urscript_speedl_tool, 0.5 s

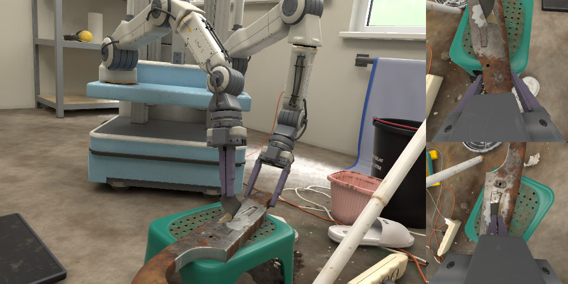R 57 282 710, 9 93 -34, -87 24 42, 2. L 155 350 850, -33 82 -48, -83 -1 55, 64. Camera 512, 2 24 97, 100 -9 0

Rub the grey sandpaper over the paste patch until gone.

speedl(in_tool([-0.002, -0.007, -0.004, -0.44, 0.13, -0.06]), a=5) # right
rq_move(243) # right
speedl(in_tool([0.000, 0.000, 0.000, 0.00, 0.00, 0.00]), a=5) # left
rq_move(63) # left
